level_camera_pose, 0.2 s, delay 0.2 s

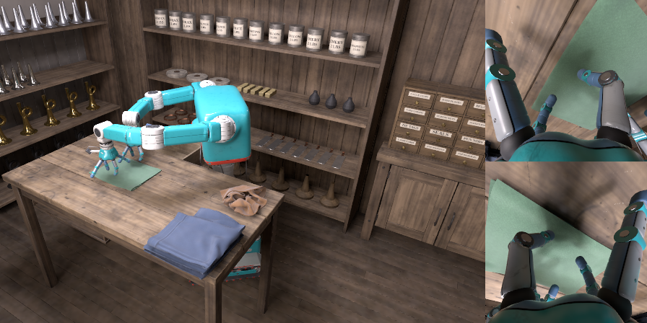R -517 915 1596, 0 100 0, 75 0 -67, 50, tips 0 -32 123, 96 0 109, 0 32 123, -95 0 110. L -597 911 1448, 0 100 0, -75 0 66, 50, tips 0 31 123, 96 0 109, 0 -32 123, -96 0 108. Base. Camera 1774, 2 50 86, 100 -3 0
R371729649500600500575500433050t500500500i500500500m500500500r500500500 L351728612500600500425500566050t500500500i500500500m500500500r500500500 B500500500

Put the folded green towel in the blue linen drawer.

R371738649500600500575500433050r499500499 L350737612500600499425500566050i499500500
